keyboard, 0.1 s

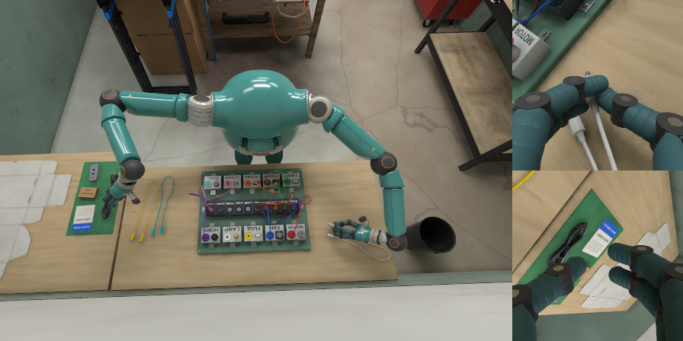R -561 934 254, -60 76 -24, -44 -57 -69, 18, tips 0 -18 146, 12 17 147, -12 17 147. L 350 1087 179, -74 58 35, 65 45 62, 0, tips 0 7 141, 12 1 143, -12 -15 146. Base. Camera 1951, -1 93 38, 100 1 0

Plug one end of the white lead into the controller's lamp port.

L> r1 thumb 0 1 0 middle 0 -1 0
